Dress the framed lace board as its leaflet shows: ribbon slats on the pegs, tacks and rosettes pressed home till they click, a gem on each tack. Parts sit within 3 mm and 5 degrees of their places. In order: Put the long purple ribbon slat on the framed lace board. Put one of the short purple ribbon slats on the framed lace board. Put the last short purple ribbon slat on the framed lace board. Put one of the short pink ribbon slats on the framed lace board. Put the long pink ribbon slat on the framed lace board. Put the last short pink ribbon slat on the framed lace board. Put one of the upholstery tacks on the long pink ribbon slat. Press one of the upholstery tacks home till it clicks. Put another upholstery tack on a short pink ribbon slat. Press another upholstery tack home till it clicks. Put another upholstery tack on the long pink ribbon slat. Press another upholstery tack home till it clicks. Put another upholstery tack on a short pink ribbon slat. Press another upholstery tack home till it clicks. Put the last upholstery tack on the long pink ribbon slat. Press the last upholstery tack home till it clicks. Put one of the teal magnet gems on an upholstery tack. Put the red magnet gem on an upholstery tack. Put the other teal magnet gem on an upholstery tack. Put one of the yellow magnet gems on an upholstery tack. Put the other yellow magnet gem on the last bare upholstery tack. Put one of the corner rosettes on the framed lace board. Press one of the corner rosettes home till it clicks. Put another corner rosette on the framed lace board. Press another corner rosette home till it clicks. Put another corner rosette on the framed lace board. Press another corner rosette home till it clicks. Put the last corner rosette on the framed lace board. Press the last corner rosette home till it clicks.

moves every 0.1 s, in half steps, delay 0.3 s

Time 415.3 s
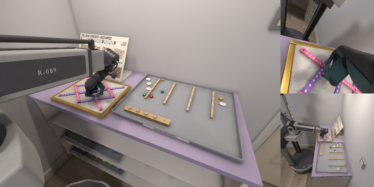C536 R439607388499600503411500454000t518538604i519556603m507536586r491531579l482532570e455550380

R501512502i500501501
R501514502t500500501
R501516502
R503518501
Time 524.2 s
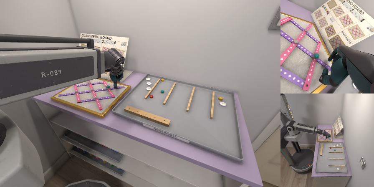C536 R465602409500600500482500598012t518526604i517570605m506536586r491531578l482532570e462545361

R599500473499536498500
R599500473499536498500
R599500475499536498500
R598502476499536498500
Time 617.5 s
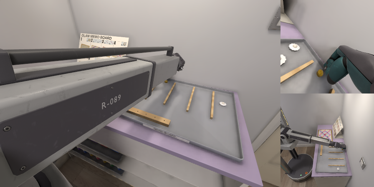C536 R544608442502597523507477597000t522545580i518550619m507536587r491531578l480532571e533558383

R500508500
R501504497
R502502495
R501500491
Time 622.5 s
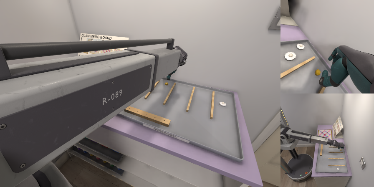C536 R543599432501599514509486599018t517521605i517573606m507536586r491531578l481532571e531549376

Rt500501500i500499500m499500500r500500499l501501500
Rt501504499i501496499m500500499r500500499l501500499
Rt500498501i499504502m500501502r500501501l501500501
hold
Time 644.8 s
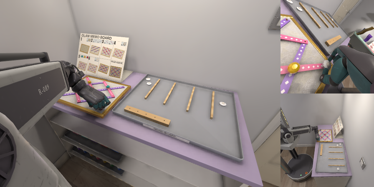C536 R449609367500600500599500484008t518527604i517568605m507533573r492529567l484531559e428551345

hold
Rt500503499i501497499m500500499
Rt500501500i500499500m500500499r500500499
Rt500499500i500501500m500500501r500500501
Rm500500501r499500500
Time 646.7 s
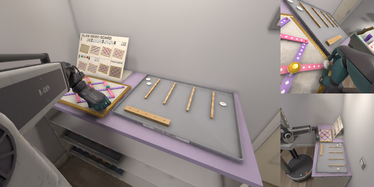C536 R449610367500600500599500484017t517523604i517573605m507536586r491531577l482532568e428552345

R503486501
R503486501
R503490501
hold
hold
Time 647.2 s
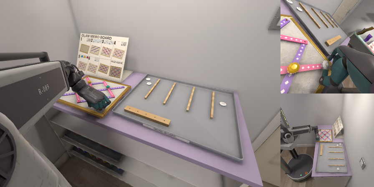C536 R449608367500600500599500484017t517523604i517573605m507536586r491531578l482532570e428550345

Rt500502500i500498500
Rt501505500i500495500
Rt501509500i501492500
Rt500509500i500495500
Ri501495499
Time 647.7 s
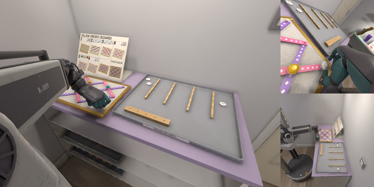C536 R449607367500600500599500484016t517523604i517572605m507536586r491531579l482532570e428549345

Rt500499499i500496499
Rt500498499
Rt500500499i500498500
Rt500503500
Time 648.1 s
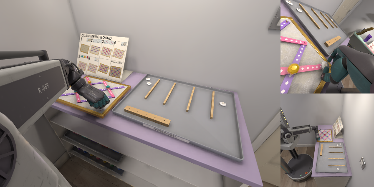C536 R449607367500600500599500484003t517533604i518565605m507536586r491531579l482532570e428549345

Rt501503499i501495498m500500499r500500498l501500499
Rt500500501i500499500m499500500r500500499l500501500
Rt500501500i500501500l500500501
Rt500500501m500500501l500500501
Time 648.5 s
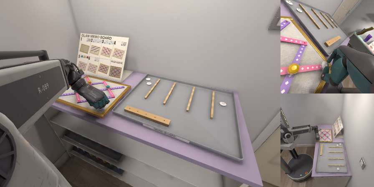C536 R449607367500600500599500484001t517533604i518562605m507536586r491531579l482532570e428549345

hold
R503502501
hold
hold
R504504501
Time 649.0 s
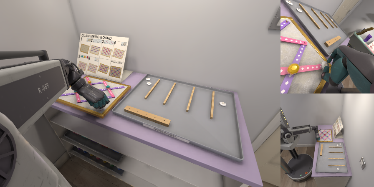C536 R449607367500600500599500484001t518534604i518562604m506536587r491532578l482532570e428549345

R504508501
R503510501
R503510501
R503512501
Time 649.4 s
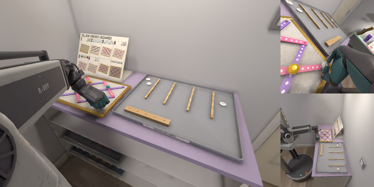C536 R450607367500600500599500484001t518533604i518562604m507536587r491532578l482532570e428550345

R503516501
R501518502i500500501
Rt500498503
R503516501t500501502i500499501m500500499
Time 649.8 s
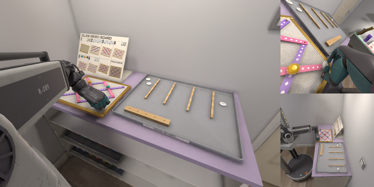C536 R450608367501600500599499484000t517534602i519562603m507536587r491532578l482532570e428551345

Rt501504500i501496499m500499496r500499496l501500497
Rt501508499i501492498m500498496l502499496
R503516501t501509498i501491497m500498496r500499496
Ri501490497m500498496r500499496l502500496
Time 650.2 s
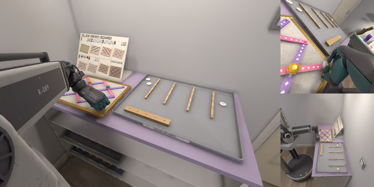C536 R450609367501600500599499484000t517535602i519562603m507536587r491532578l482532570e428551345

R503510501m500498496r500499496l501499496
R503504501t502508499i501495500m500499496r500499496
R504500501t501506499i500498501m500499496r500499496l501499496
R504494501t501504499i500499501m500499496r500499496l501500496
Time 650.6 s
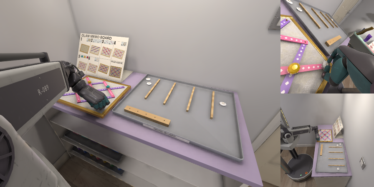C536 R449609368501600500599499484000t517535601i519559601m507534582r492530574l483531566e428551346

R504488501t501502500i500500501m500499496r500499496
R507480502t501501499i500501500l500500499
R514472510500494500500t500499500i500501500m500500501r500500501l500500502
R525468523500486500500t499496501i499503501m500501503r500500503l499500506
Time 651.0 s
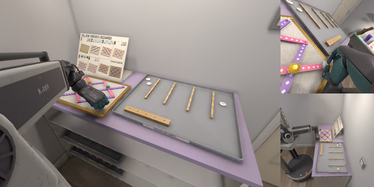C536 R449608368501600500599500484000t517537603i519558602m507533577r492529570l483530560e428550345

R545478541500476500500t500493503i499506502r500500505l500500505
R559492558500468500500t500491501i499509502m500503508r500501503l499502508
R569500567500464500500t500490501i499511502r500501503l500502506
R571500568503462501500t499489502i498511501m499502507r499501503
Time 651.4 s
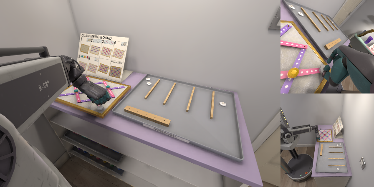C536 R452603370501600500599499489000t517537603i519559603m507532576r492529570l483530561e430546346

R571500568502462499500t499492501m499502504r499501503
R571500568502462499500l500501502
R571500568502462499500t500499499r500501502l500501502
R571500568504462499500m500500501
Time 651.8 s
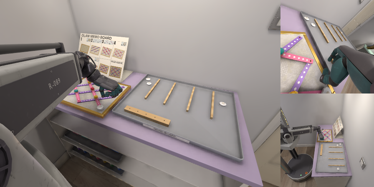C536 R465602383500600499599501513013t517525605i518571605m507535584r492530575l482531568e441545352

R571500568504462499500
R571500568502462499500
R571500568502462499500
R571500568503462501500
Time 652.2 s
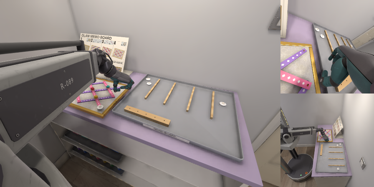C536 R479602397500600499592500539019t517521605i517575605m506536586r491531578l481532570e455545358

R570500566503462501500
R571500568502462499500
R571500568502462499500
R570500566503462501500
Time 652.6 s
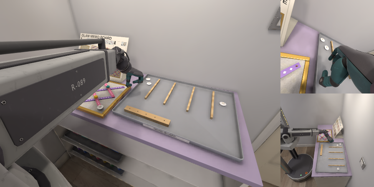C536 R493602411500600499578501563019t517521605i517575605m506536587r492531578l481532570e471546367

R567502561504464501500
R557508554504470499500
R536526534502482499500
R516538515
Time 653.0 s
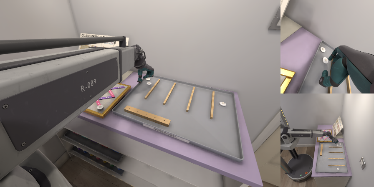C536 R507602425500600499558501582019t517521605i517575605m506536587r492531578l481532570e488546377

R505530502501498502500
R502512499
hold
hold
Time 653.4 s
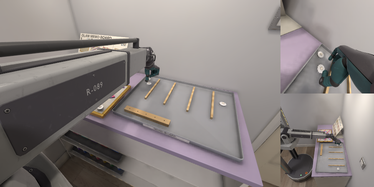C536 R515606432500600499545500589019t517521605i517575605m506536587r492531578l481532570e498550383

hold
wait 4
R502512499
R499522498
R499528498
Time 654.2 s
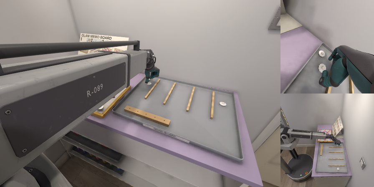C536 R515608432500600500545500589019t517521605i517575605m506536587r492531578l481532570e498552383

R499528498
R502524499
R502516499
R502512499
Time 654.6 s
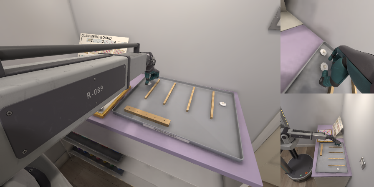C536 R514612432500600500545500589019t517521605i517575605m506536587r492531578l481532570e498555383

R502508499
R502504499
R502504499500500500500
hold
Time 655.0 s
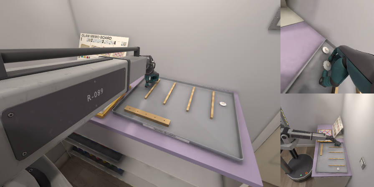C536 R514616432500600500545500589019t517521605i517575605m506536587r492531578l481532570e498558383

hold
Rt500503499i500497500
Rt500505499i500496500
hold
Rt501504500i501496501
Ri501496500
